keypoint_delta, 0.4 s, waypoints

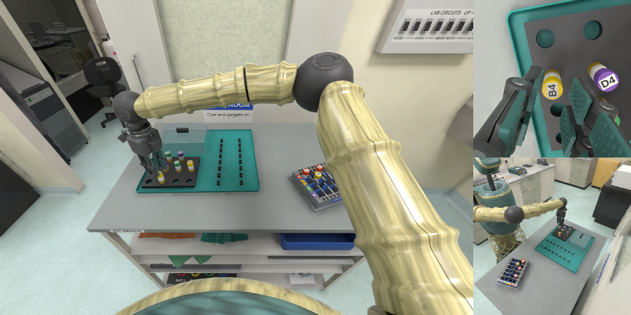R -290 457 463, 0 100 0, 43 0 90, 29. Head 11 42. Camera 554, 0 66 75, 100 0 0

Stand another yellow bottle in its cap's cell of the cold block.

R501525501 E500500
